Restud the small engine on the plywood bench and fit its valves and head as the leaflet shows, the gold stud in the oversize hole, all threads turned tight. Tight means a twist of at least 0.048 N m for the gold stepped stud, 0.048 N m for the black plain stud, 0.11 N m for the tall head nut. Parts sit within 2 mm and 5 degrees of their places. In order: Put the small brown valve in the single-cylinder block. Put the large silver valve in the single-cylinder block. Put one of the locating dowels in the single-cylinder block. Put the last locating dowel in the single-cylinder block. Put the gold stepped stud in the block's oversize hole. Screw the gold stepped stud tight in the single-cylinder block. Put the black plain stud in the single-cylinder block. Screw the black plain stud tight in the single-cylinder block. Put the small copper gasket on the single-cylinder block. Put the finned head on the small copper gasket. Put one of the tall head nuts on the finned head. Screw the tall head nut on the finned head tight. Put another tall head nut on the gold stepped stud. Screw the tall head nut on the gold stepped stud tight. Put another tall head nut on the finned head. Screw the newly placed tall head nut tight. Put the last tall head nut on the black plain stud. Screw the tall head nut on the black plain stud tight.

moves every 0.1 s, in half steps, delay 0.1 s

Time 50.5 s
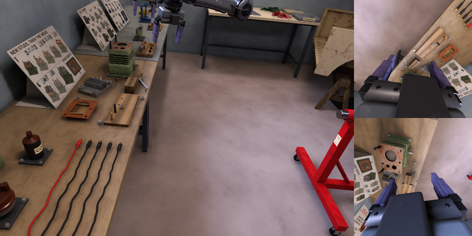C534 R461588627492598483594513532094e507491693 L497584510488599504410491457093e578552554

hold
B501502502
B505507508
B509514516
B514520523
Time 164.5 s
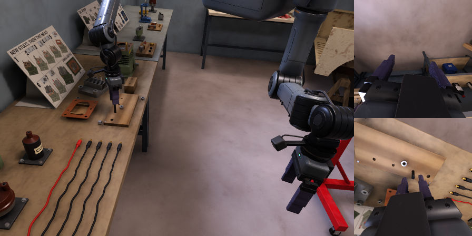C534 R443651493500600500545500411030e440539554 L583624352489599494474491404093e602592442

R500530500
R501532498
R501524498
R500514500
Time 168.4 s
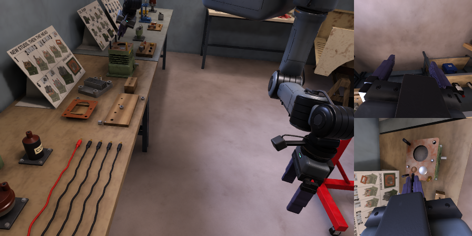C534 R432608608465587533593530521008e474472595 L583624352489599494474491404093e602592442

R523506593477500469500e502498501
R526518573469500467500e491518504
R527528553467500468500e481538507
R524534533472500474500
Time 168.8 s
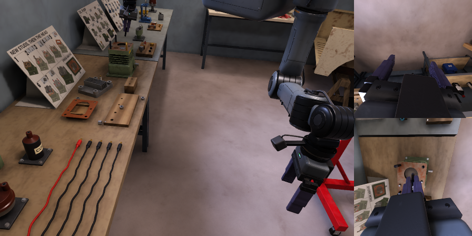C534 R437610627487598516598510518008e473475596 L583624352489599494474491404093e602592442

R521536516477500479500
R515528506487500488500
R506520502493500494500
R502510501
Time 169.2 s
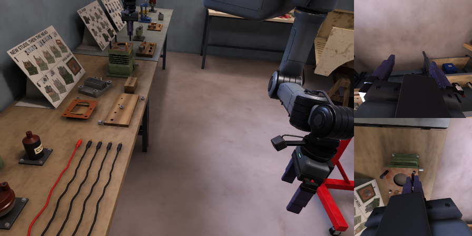C534 R441617631500600501599500517008e469483597 L583624352489599493474491404093e602592442

hold
hold
R500500500
hold
R500504500
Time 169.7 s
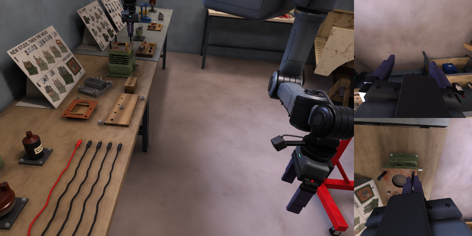C534 R441618631501600500599499517008e469483597 L583624352489599493474491404093e602592442

R500506500499500502500
R500508500
R500510500
R500510500
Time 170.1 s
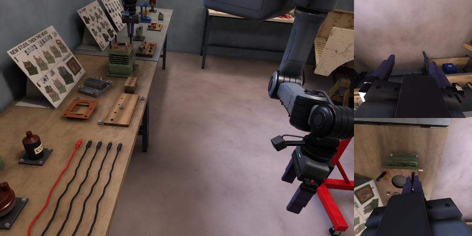C534 R441620631500600500599500517008e468485597 L583624352489599493474491404093e602592442

R500510500
R500508500
R500500500
hold
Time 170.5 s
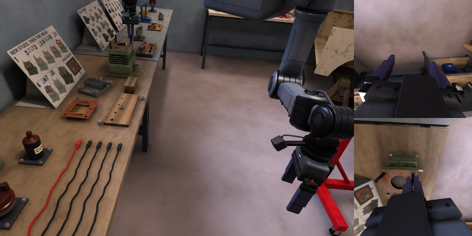C534 R441621631500600500599500517008e468486597 L583624352489599493474491404093e602592442

hold
hold
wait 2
R498500501500548500500
R498500501500596500500
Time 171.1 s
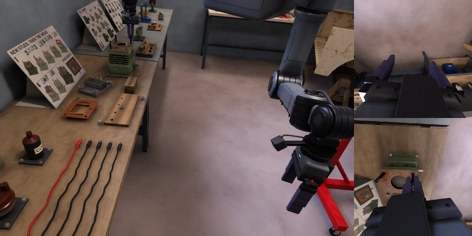C534 R441621631500600500600500502008e469486598 L583624352489599493474491404093e602592442

R499500502500610500500e532504521
R499500502500612500500
R500500500500612500500
R500500500502612501500e534512521
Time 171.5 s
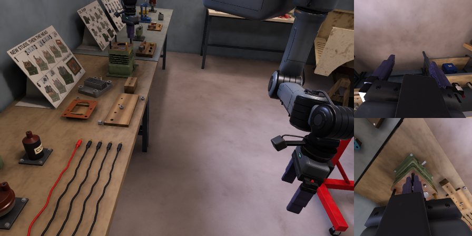C534 R441621631501600500567500426008e475487602 L583624352489599493474491404093e602592442

R500500500500610500500
R500500500499610502500
R500500500499610502500e536518520
R498500499500610500500
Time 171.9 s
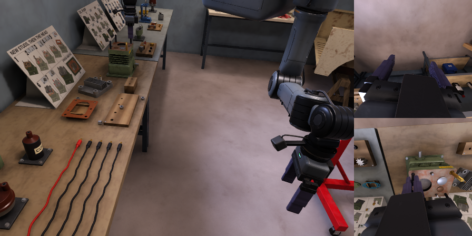C534 R441621631500600500487500401008e483491606 L582624352489599493474491404093e602592442

R498500499500612500500e533524517
R498500499500612500500
R498500499500610500500e537528516
R498500499499610502500
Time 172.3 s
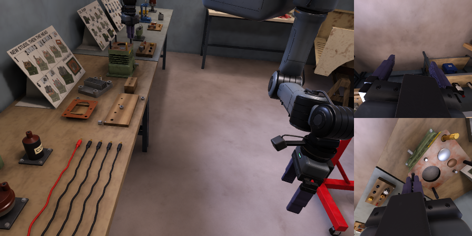C534 R441621631501600500416500446008e490497610 L583624352489599493474491404093e602592442

R498500499499610502500
R498500499500610500500e528536510
R498500499500612500500
R498500499500610500500
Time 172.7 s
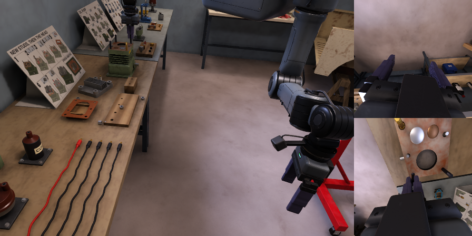C534 R441621631500600500404500528008e497504612 L583624352489599493474491404093e602592442

R498500499500610500500e525544507
R498500499499612502500
R498500499499612502500
R496500499500610500500
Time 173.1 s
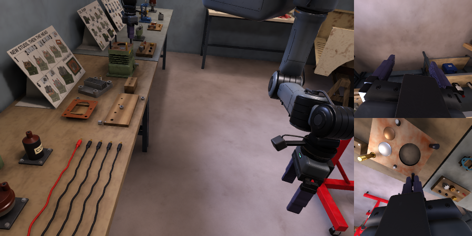C534 R442621631500600500459500591008e502513613 L583624352489599493474491404093e602592442

R498500499499610502500
R498500499499610502500
R498500499499612502500e506522500
R498500499499612502500e502506501
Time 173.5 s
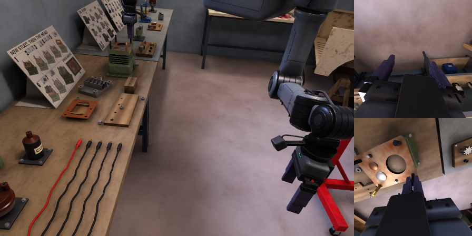C534 R442621631500600500543500590008e505520613 L583624352489599493474491404093e602592442

R498500501499610502500
R498500501500602500510e505514497
R498500501500564500508
R498500501499522502500
